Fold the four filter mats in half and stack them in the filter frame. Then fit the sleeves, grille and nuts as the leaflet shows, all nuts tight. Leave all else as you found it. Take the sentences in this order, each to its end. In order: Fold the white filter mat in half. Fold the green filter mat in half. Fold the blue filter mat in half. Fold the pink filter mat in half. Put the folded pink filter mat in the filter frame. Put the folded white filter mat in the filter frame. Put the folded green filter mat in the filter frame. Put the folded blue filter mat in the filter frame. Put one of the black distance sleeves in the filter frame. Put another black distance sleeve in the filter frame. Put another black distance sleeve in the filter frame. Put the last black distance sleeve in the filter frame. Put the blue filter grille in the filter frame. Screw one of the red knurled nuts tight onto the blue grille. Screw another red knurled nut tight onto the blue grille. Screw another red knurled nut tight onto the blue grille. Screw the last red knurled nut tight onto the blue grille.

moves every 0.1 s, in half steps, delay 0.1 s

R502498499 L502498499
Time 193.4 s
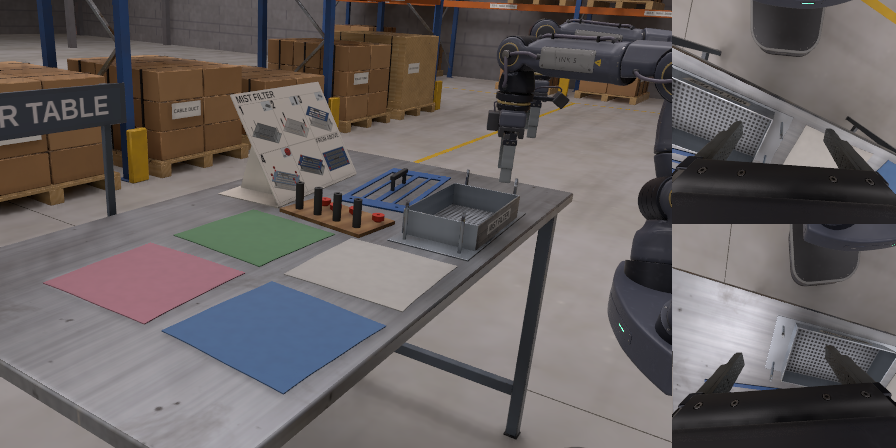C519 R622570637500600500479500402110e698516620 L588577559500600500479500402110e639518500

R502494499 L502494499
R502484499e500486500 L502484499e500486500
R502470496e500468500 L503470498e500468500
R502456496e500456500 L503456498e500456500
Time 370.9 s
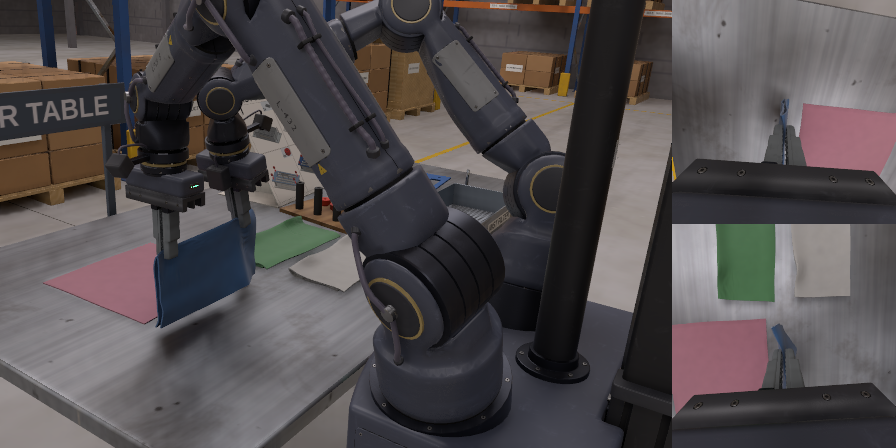C519 R464592506512597521587500450004e528503505 L441592468500600500413500550004e479496410

R503498500 L503498500
hold
hold
hold
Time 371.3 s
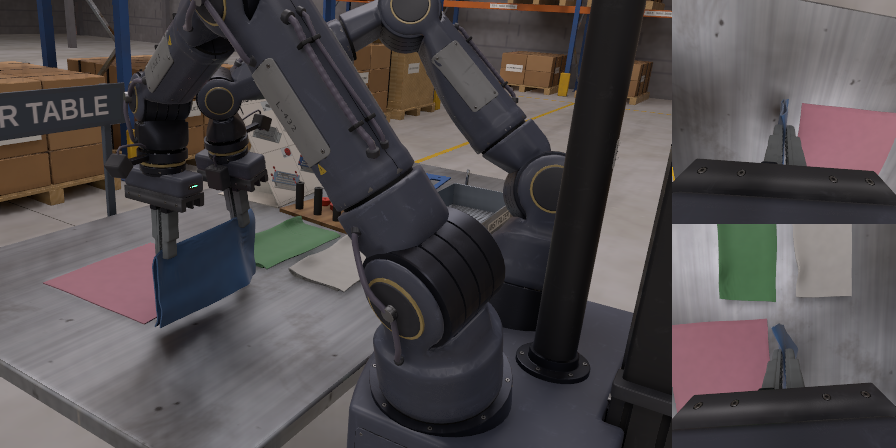C519 R464592507512597521587500450004e528503505 L441592468500600500414500550004e479496410

hold
hold
hold
hold
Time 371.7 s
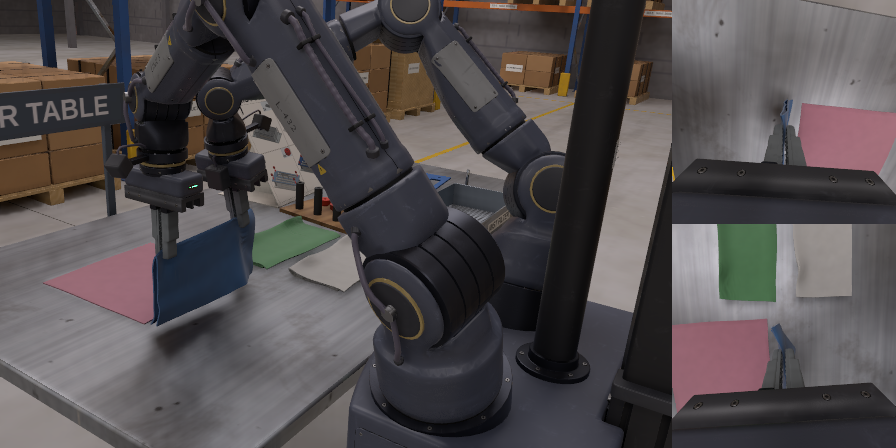C519 R464592507512597521587500450004e528503505 L441592468500600500414500550004e479496410

hold
hold
hold
hold
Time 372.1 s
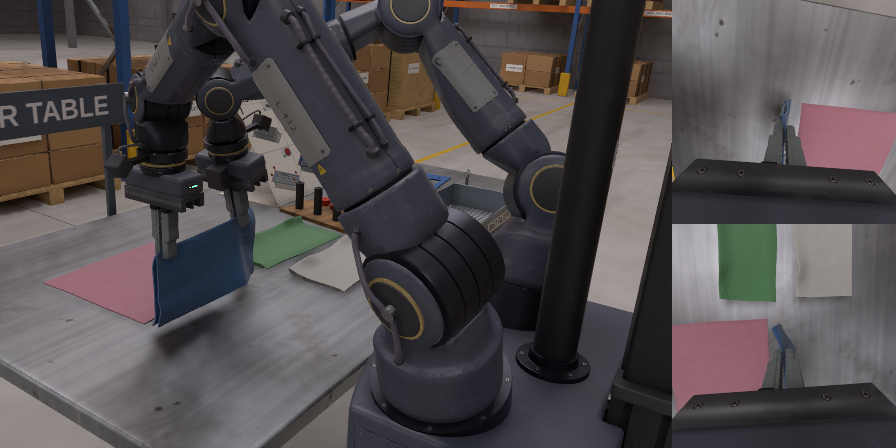C519 R464592507512597521587500450004e528503505 L441592468500600500414500550004e479496410

hold
hold
Le507498512
Le515494519
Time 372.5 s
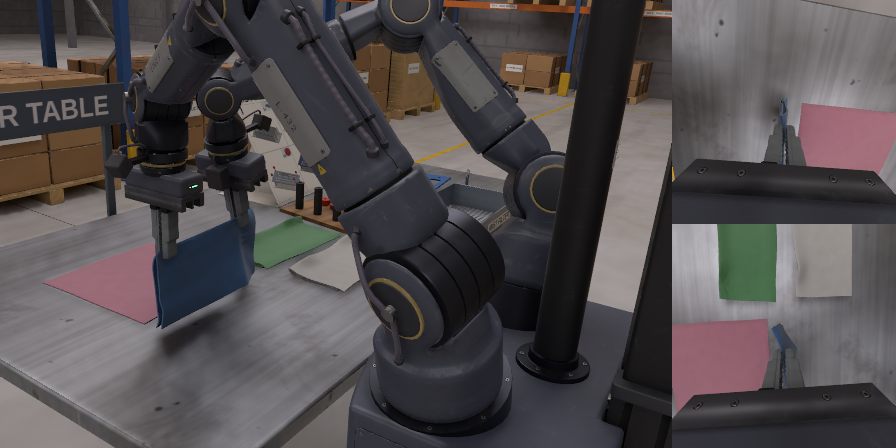C519 R464592507512597521587500450004e528503505 L441592468500600500414500550004e479496410

Le516494520
R506504498501500502500 L506504498
R509510495 L509510495501500502500
R511512491502502503500 L512512493
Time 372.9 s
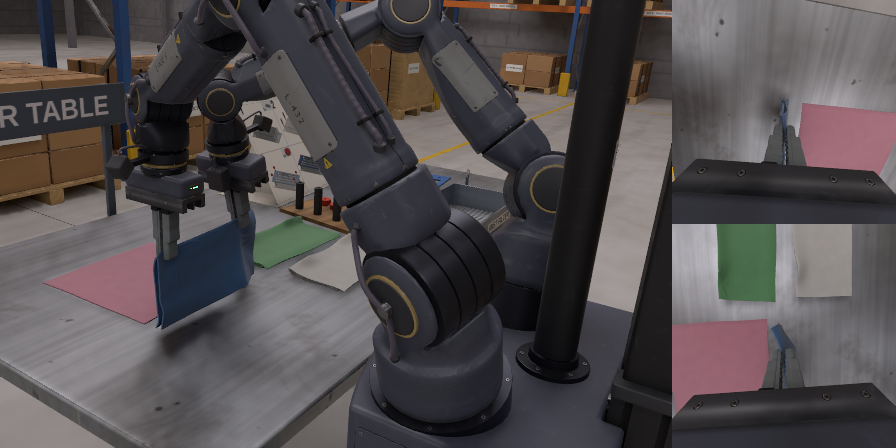C519 R464593506512597521587500450004e528503505 L442593468500600500414500550004e482494413

R514512492 L514512492502500503500
R518510491502500503500 L517510492
R520510490502500503500 L518510491502500503500
R521508488502500503500 L521508488501500504500
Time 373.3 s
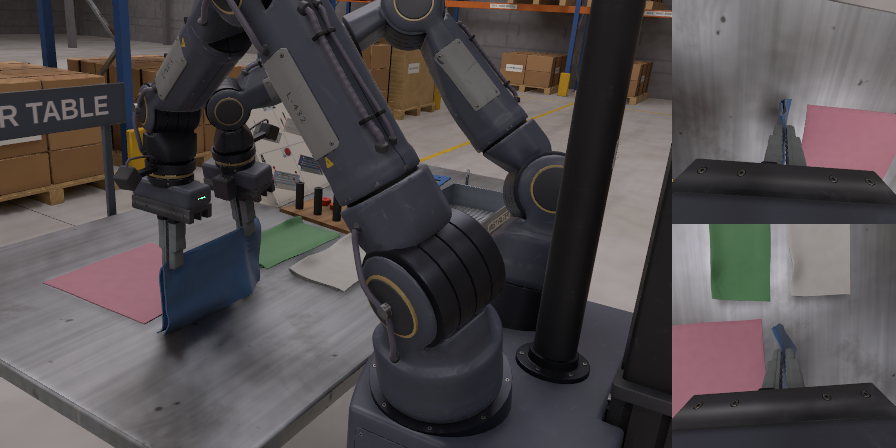C519 R467595505510597522586502450004e529502504 L445596467498600501414498550004e483494412

R523508487502500506500 L524508486502500506500
R526508487502500506500 L524508486504500505500
R527508486503500508500 L526508485505500506500
R526508485505500506500 L526508485503500508500
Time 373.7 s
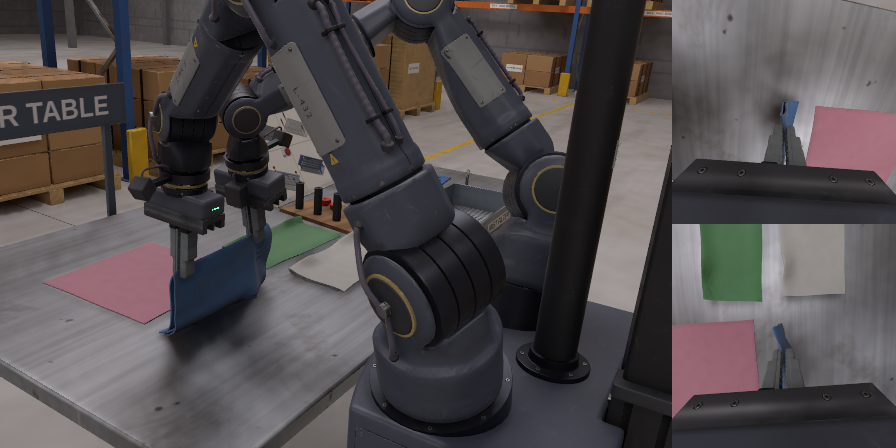C519 R471598502507597524586506450004e532499503 L449598464495600503414494550004e485492410

R528508483505500506500 L529508485503500508500
R528510483503500508500 L529508485503500508500
R528510483505500509500 L529510485505500509500
R529510485506500511500 L529510485506500511500
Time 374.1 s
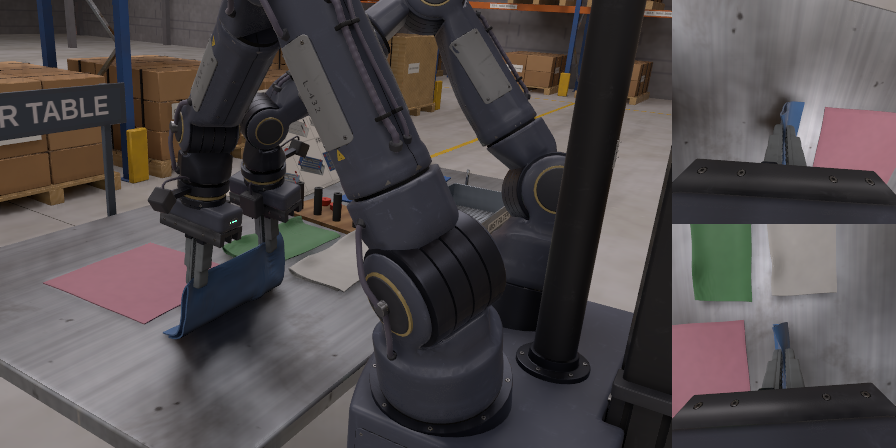C519 R477600499502596527586512450004e535496501 L455600461490599506414488550004e489489407

R530512484506500511500 L529512482506500511500
R529514485506500511500 L528512483507500509500
R526514485506500511500 L527514486507500509500
R526516485506500508500 L526518485505500509500
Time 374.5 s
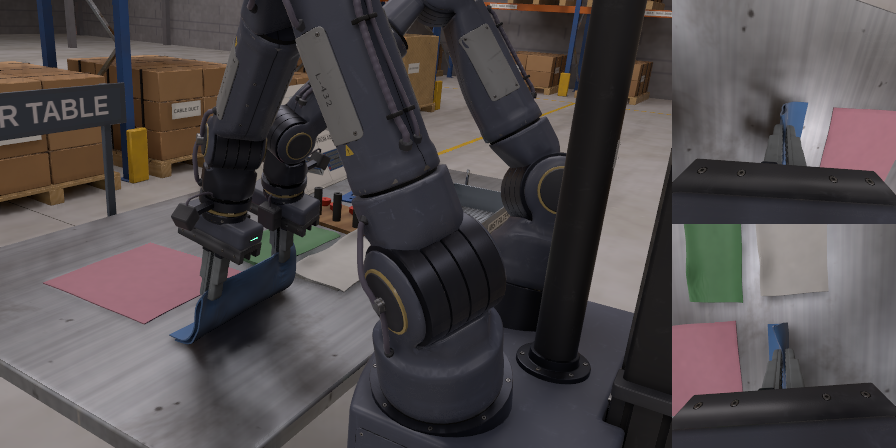C519 R482603496495595531584520451004e538493498 L460603457483598510415480549004e493486405

R526518485506500508500 L526520485505500509500
R526522487505500509500 L524520486505500509500
R524522489505500509500 L524520489505500509500
R523522487505500509500 L524522489505500509500
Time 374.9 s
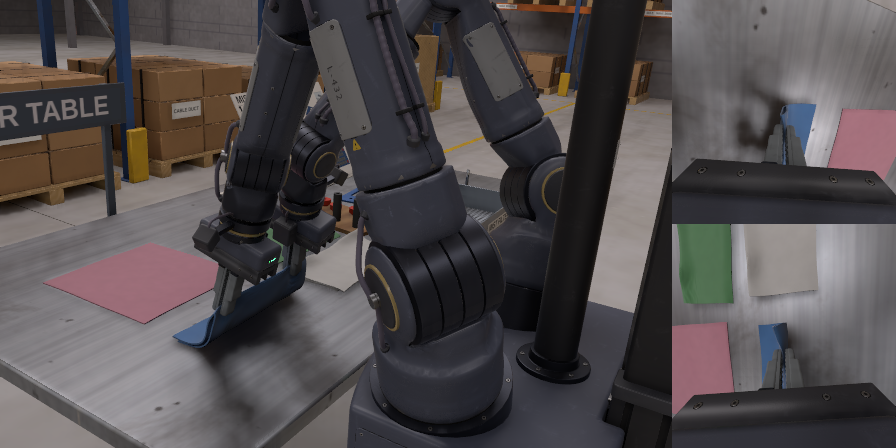C519 R487607493489593534583527451004e539492493 L465607454477596514417473548004e498485408

R523520487505500509500 L521522488505500509500
R523520487503500508500 L520520487503500508500
R520520490504500505500 L520518490503500508500
R518520491504500505500 L520520490
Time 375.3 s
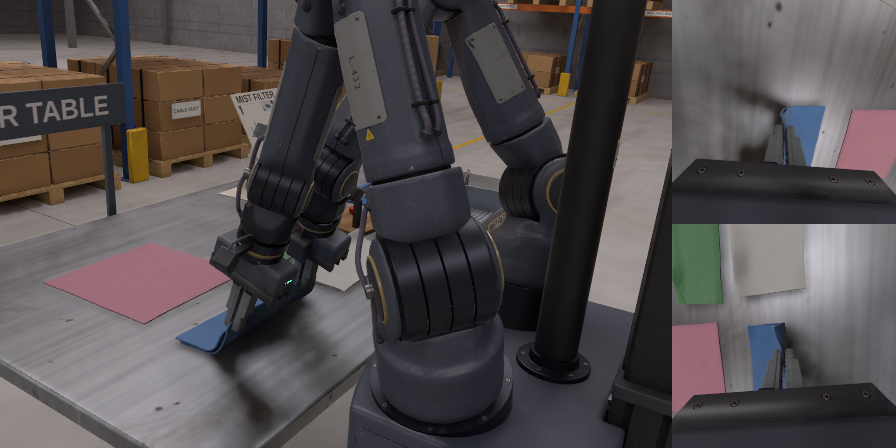C519 R492611490485592537581533452004e538491488 L469612452472594516418467547004e505485417

R518518491505500506500 L518518491504500505500
R517516489502500506500 L517516489504500505500
R517514489502500506500 L515514490503500508500
R517514492504500505500 L514514492502500506500
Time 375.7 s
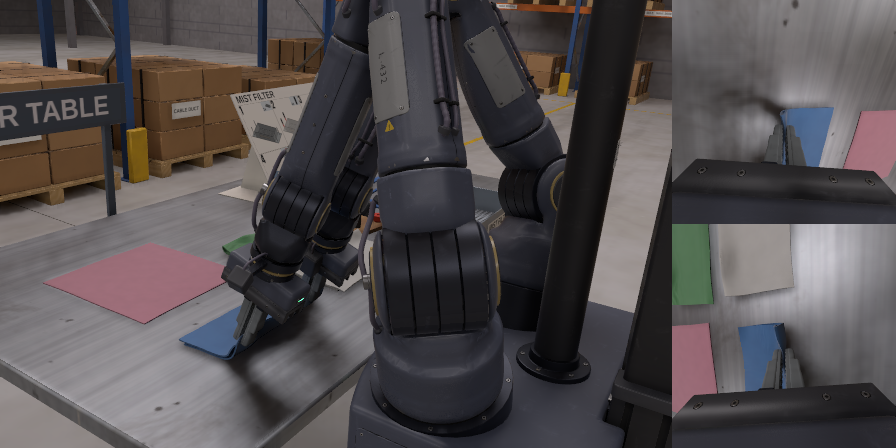C519 R495616488481590539580537453004e536492482 L473616450469593519419463547004e517487431

R515512493504500505500 L514512492502500506500
R512512493 L512512493
R509510493501500504500 L512510493502500503500e522520528
R506504495
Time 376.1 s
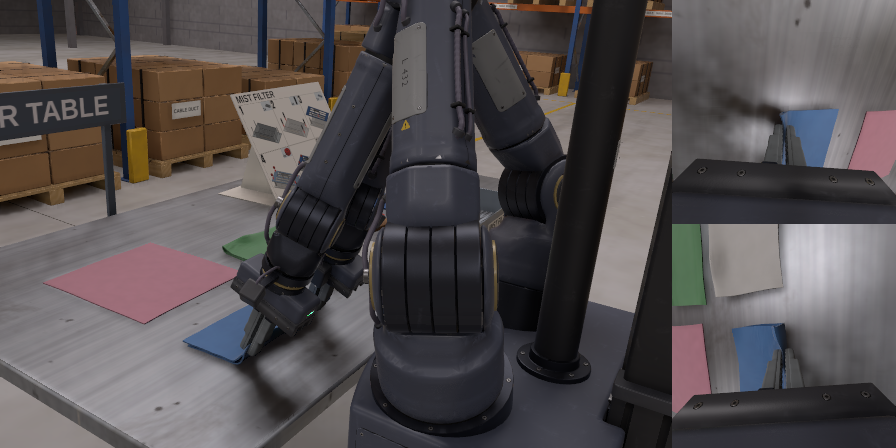C519 R498618487479589540579540454004e535493476 L475619449465592520421460546004e527493442

R503500498501500502500 L503500498501500502500
hold
hold
R503498500500500500516 L502500499500500500516
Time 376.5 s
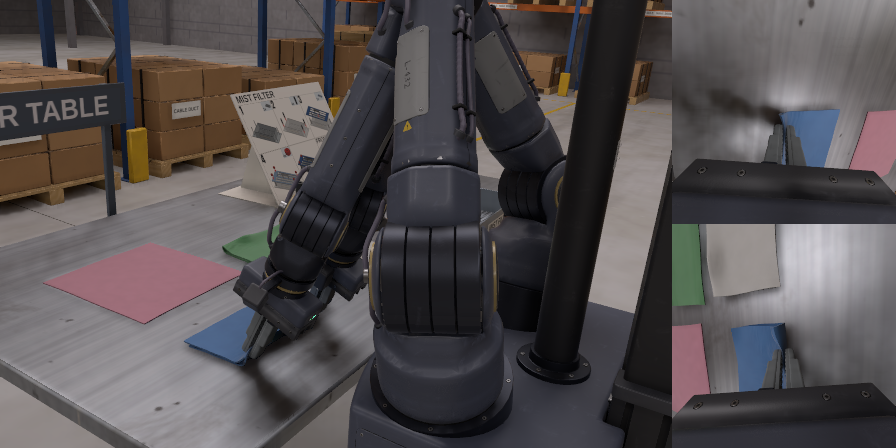C519 R498619486478589541579541454004e535493475 L476619448465591520421459546004e528494443

R503498500500498500526 L503500498500500500527
R504500499496498498500 L503500498498500497500
R504500499492498496532 L505500496497500492533
R506498501489498493500 L505500496494500489500
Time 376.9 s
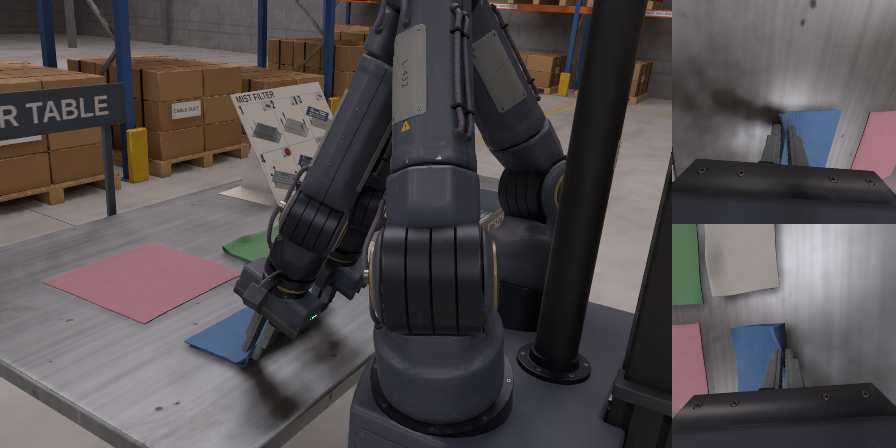C519 R499619486479590539580539454010e535493476 L476619448466592519420461546016e527494442

R507498502488498491521 L506498498493500488515
R511500501487498490500 L508498497492500486500
R515500503487498490500 L509498495492500486500
R517500505485498491500 L509500495492500486500
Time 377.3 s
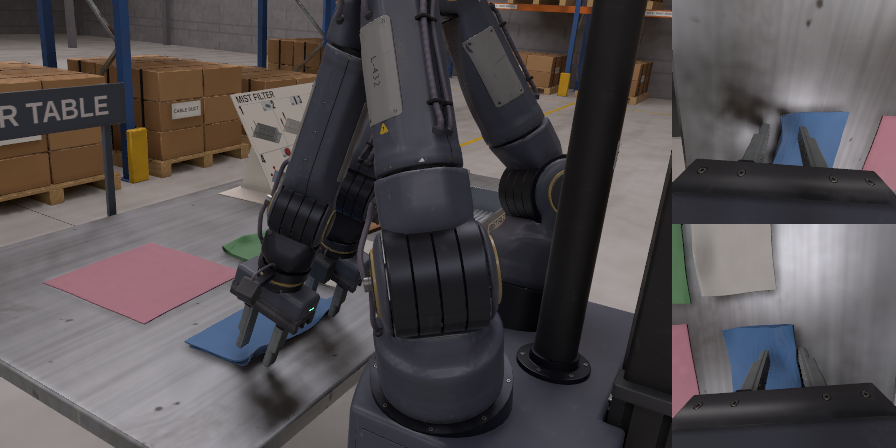C519 R500619487484594530583529452039e536492484 L477619447475596514417472548038e514488432

R518498504485498491500 L511498494493500488503
R520500502485498491500 L512498493493500488500
R520500499484498492503 L515498490493500488500
R522498498484498492500 L515498490493500488500
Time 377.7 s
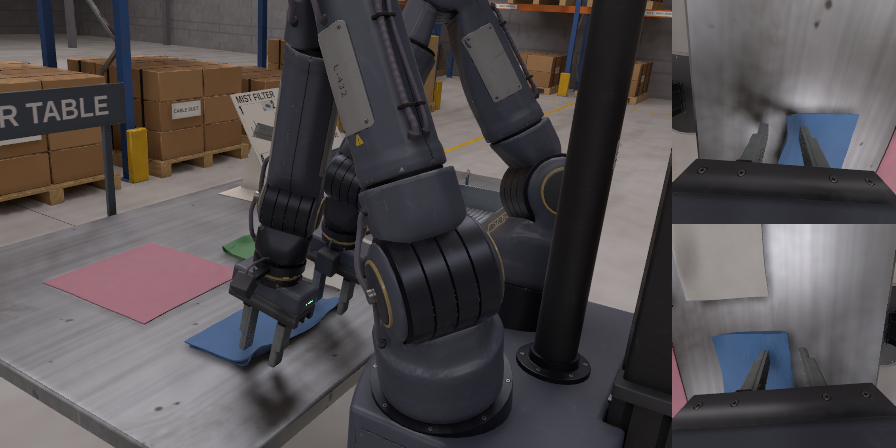C519 R504619488490597520585519451039e539492494 L479619446484598509415482549041e500487419

R522496495485498494500 L518498491494500489500
R521498494485498494500 L520498490494500489500
R517498492486500496500 L517496489494500489503
R514494492488500494500 L514492492494500489500
